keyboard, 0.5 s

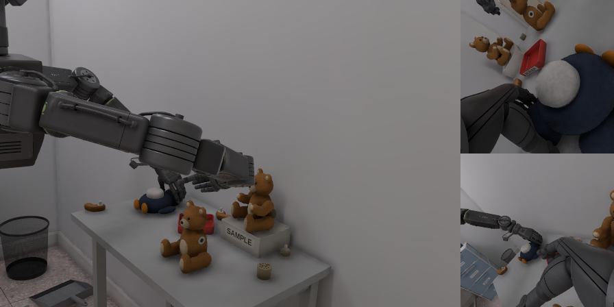R -91 362 1078, -90 37 22, 31 21 93, 81, tips 13 -11 103, 18 87 105, 3 89 106, -11 90 102, -24 87 86. L -177 529 1396, 18 97 19, -72 0 70, 75, tips 13 4 105, 17 -84 105, 3 -83 106, -10 -80 103, -23 -77 91. Base. Camera 562, 2 25 97, 100 -6 0

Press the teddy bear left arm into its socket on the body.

R> a10 f10 s1 i1 e1 l2 L> r51 s11 k1 q1 l3 z5 thumb 0 6 -3 index 0 -6 -3 middle 0 -7 -3 ring 0 -8 -3 little 0 -5 -3
